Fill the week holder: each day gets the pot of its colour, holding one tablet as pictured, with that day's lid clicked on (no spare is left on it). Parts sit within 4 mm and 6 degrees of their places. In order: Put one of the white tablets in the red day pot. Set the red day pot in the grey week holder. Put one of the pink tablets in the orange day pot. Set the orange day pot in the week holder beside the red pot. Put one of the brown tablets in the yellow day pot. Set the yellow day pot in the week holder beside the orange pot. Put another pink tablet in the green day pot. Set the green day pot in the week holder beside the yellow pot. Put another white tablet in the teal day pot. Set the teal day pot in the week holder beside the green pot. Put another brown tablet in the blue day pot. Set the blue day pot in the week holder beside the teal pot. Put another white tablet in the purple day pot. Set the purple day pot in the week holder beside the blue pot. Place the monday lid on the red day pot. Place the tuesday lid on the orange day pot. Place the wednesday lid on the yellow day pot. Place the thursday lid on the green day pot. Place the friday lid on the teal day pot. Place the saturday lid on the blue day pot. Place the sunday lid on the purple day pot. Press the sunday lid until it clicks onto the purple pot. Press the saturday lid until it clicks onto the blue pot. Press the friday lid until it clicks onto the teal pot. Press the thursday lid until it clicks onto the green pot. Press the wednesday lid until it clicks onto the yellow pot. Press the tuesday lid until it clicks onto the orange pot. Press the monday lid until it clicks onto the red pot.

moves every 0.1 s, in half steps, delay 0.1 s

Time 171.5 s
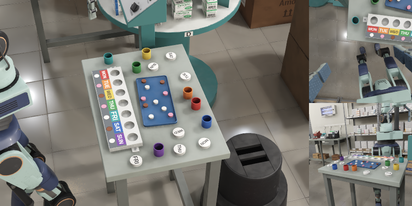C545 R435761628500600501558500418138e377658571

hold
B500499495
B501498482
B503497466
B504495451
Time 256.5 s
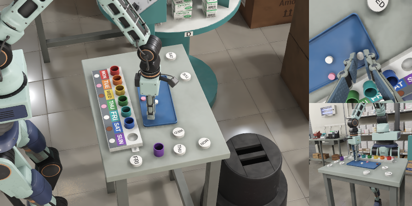C545 R496824562500600500489500401016e440686574

R514472419
R512478412
R514486409
R514492409498502502500
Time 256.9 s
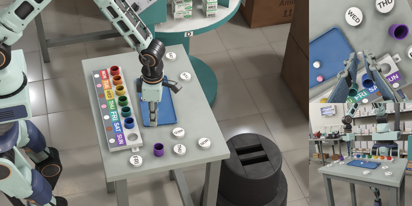C545 R498818546500600500489500401016e440684565

R512498414
R512504422
R509512445
R506514468
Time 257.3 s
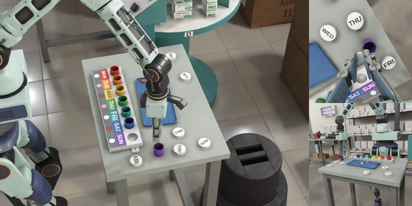C545 R501817528499600500488500401016e444687555

R501510487
R499504496
hold
hold
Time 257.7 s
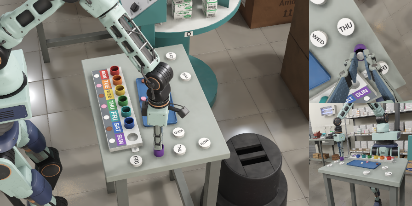C545 R502820523499600500488500401016e445689553

R500500500500500500533
R500500500
hold
hold
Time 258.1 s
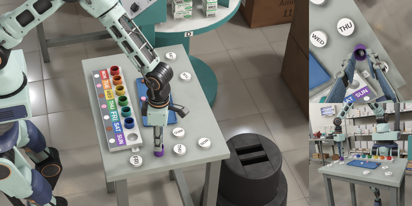C545 R502820523499600500488500401034e445689553

hold
hold
hold
hold
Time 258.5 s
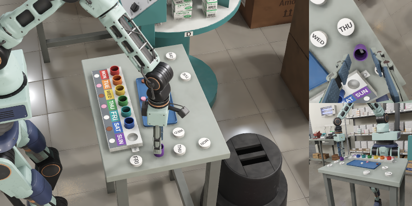C545 R502820523499600500488500401049e445689553

R502508500
R502516500
R502522500
R502520500
R500512500
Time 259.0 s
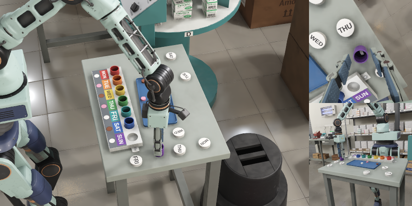C545 R502822523499600500488500401049e447691553

hold
hold
R500500500500500498479
hold
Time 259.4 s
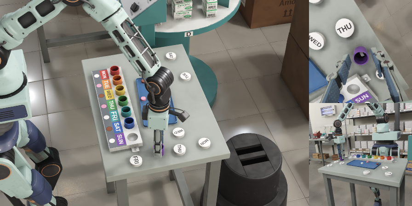C545 R502824523499600500488500401049e447692552

hold
hold
hold
hold
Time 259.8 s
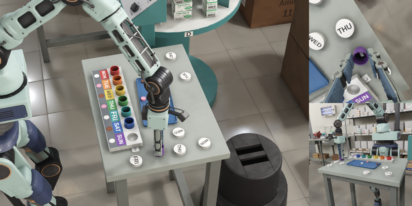C545 R502824523500600500488500401034e447691552

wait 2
R501480504488500501500
R499460506473500499500
R497446513467500497500e474476600
R495444513465500497500
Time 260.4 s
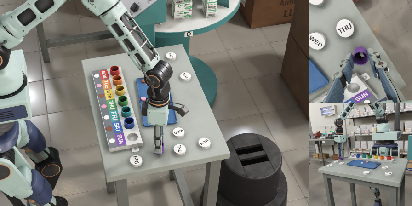C545 R502820524500600491488491401034e445689559

R493456514467500499500
R493474514467500499500
R491490514467500499500
R491498516467500497500
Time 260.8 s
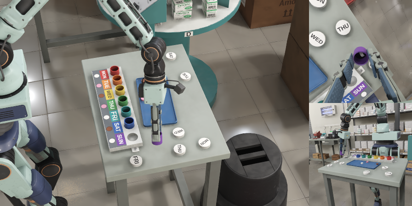C545 R500811527502594467488468406034e439687580

R491502516465500497500
R493502514471500498500
R489502508496500501500
R487500499525500503500
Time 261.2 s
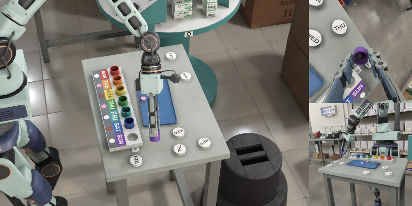C545 R498811530504584446487447416034e436695600

R488498490540500504500
R491496494544500503500
R491498498542500503500
R491498496542500503500
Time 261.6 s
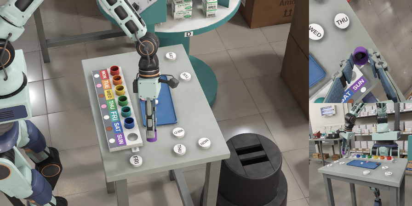C545 R496811529502594466488467407034e436685582

R491498496542500503500
R491498496542500503500
R491500496542500503500
R491502496542500503500
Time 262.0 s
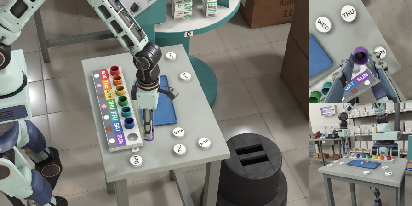C545 R494810528499600495489495401034e436680560

R491502496542500503500
R491504496539500502500
R491504496539500502500
R491504498535502503500
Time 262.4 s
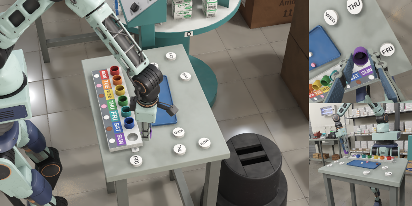C545 R492810527497597525489524404034e438683543

R491500504508502500500
R490498512479500498500
R490496519461498498500
R493496516458500497500
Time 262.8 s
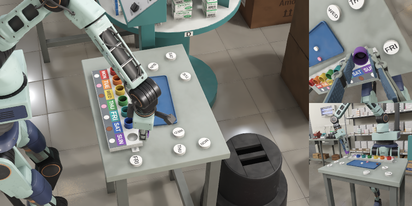C545 R490811528497595532488532406034e438684539

R496498511461500498500
R496498511465500497500
R500498508477500499500
hold
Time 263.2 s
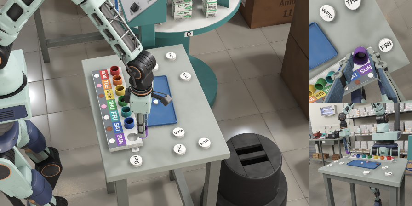C545 R489810531499600504488504401034e434678555

R500500498498500500500
hold
hold
R497500505488500501500
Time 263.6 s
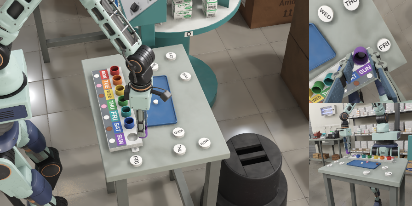C545 R489810531500600500488500401034e433677558

R494500509475500499500e494500567
R488500519469500498500
R480500523467500499500
R476500523467500499500
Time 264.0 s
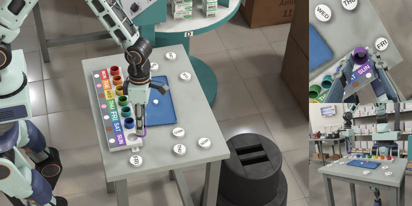C545 R487810534500599486488486402034e432677569

R476500523473500499500
R477504517494500501500
R477510507517500503500
R485520497531500510500
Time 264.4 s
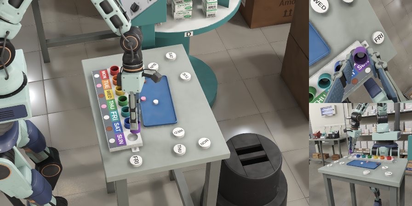C545 R482811539501595470488470405034e428678583

R495530495536502517500
R503534495537504521500
R507528492533502520500
R505514495521500512500
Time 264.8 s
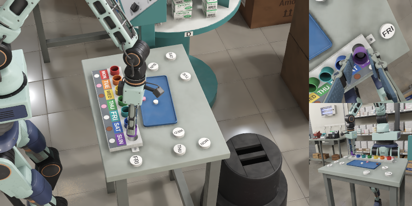C545 R480816538490599493488492401034e435680566

R502504500
hold
hold
R500506500498500500500
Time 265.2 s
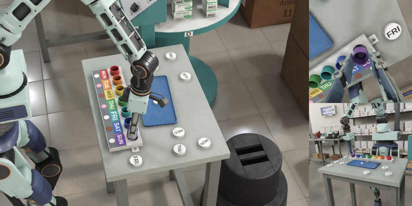C545 R481818537484599502489501401034e439683561

R498510502
R500508502498500500500
R502504500
R504504499
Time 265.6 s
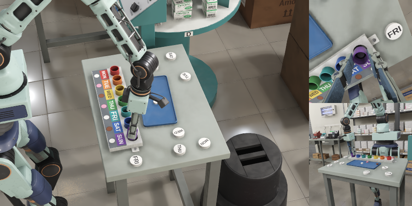C545 R481820538484599501489500401034e440684561

R504504499
R498506500498500492500
R494508501498500482500
R492510502497500478500
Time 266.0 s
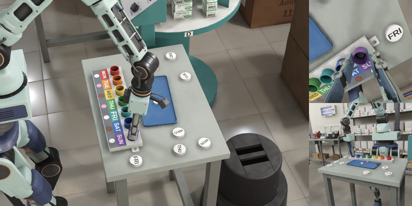C545 R481821537486599501489499401034e440684561

R492512502498500480500
R496508501499500488500
R498502500
hold
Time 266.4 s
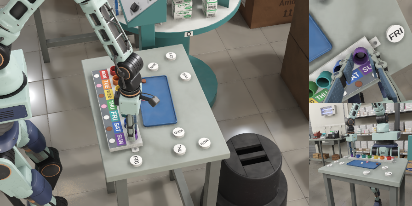C545 R480822538500600499488499401034e435679560

hold
R500502500500500500510
R500502500500500500508
hold
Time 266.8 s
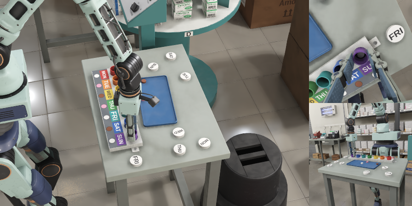C545 R480822538500600499488499401035e436679559

hold
hold
hold
R502480500
R508462500
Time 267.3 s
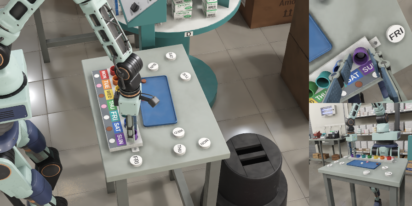C545 R480823538500600499488499401042e436680559

R540464496
R574478493500500500511
R598492490
R608498489
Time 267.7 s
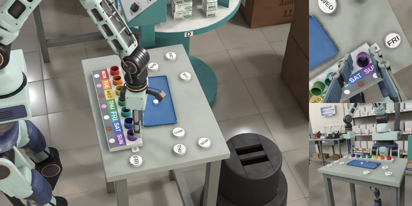C545 R488816537500600499488500401042e435679560

R608502489
R610506489
R608510489
R608514489
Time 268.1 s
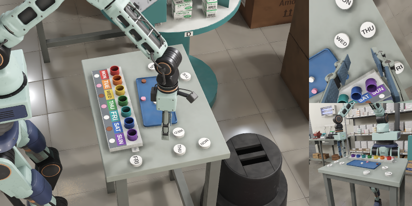C545 R512816535499600500488500401053e447692559

R607518492
R598522492
R573524495
R546524496
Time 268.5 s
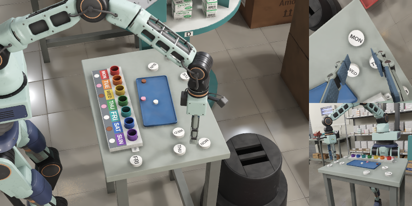C545 R534820533499600500488500401053e459711556

R522512499
hold
hold
R500500500
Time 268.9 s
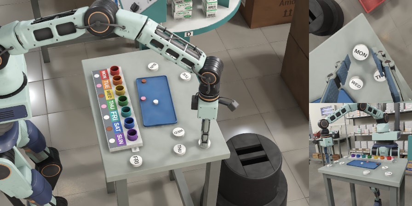C545 R540823532500600500488500401053e462719554

R500502500
R502512498
R504520497
R502524498
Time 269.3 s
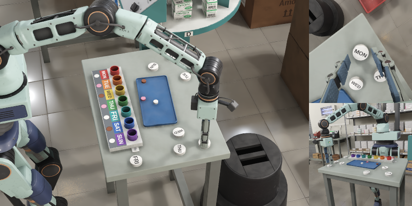C545 R540824532500600500488500401053e462719554

R500522500
R500514500
hold
hold
